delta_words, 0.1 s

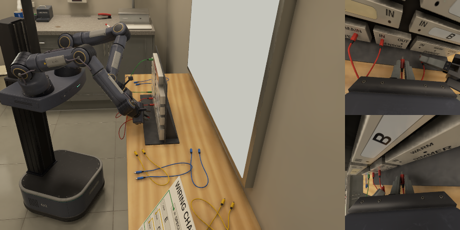R -110 893 1464, 41 64 65, 10 67 -73, 11. L -158 868 1545, 73 69 -5, 12 -20 -97, 11. Base. Camera 950, 2 51 86, 100 -4 0

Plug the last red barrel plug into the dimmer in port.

R right 9 down 1 away 3 tipaway 0 close 10 L right 26 down 18 away 3 tipleft 1 close 11 B500500500
